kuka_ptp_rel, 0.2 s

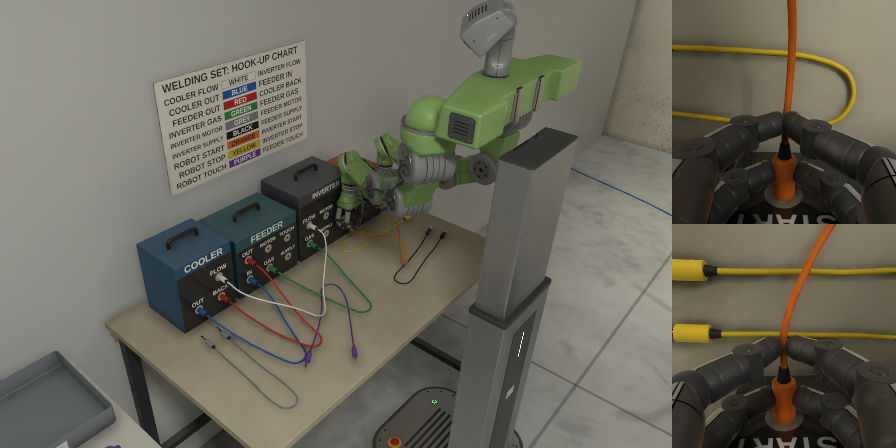R joints 9 6 43 45 142 115 43, 551 -272 66, 0 0 -100, 0 100 0, 1, tips 18 -8 147, 18 9 147, -18 12 144, -18 -13 144. L joints -30 29 31 24 31 -101 -28, 550 -78 65, 0 0 -100, 0 100 0, 0, tips 19 4 145, 18 -6 146, -18 -12 145, -18 13 146. Torso joints 840. Base. Camera -626 1322 1227, 56 -63 -53, -75 -67 1

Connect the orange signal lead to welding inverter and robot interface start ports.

R: PTP_REL {A1 0.03, A2 -0.35, A3 0.32, A4 0.24, A5 -0.13, A6 0.25, A7 -0.16}
R: GRIP(35.5)
R: SET_thumb({thumb_x 0.0, thumb_y -29.4, thumb_z 6.2})
R: SET_index({index_x 0.0, index_y 35.4, index_z 10.2})
R: SET_middle({middle_x 0.0, middle_y 29.1, middle_z 8.6})
R: SET_ring({ring_x 0.0, ring_y -28.6, ring_z 8.2})
L: PTP_REL {A1 -0.04, A2 -0.21, A3 0.21, A4 0.11, A5 0.03, A6 -0.11, A7 0.10}
L: GRIP(33.6)
L: SET_thumb({thumb_x 0.0, thumb_y 28.0, thumb_z 6.4})
L: SET_index({index_x 0.0, index_y -36.7, index_z 10.5})
L: SET_middle({middle_x 0.0, middle_y -31.8, middle_z 9.9})
L: SET_ring({ring_x 0.0, ring_y 31.4, ring_z 10.0})
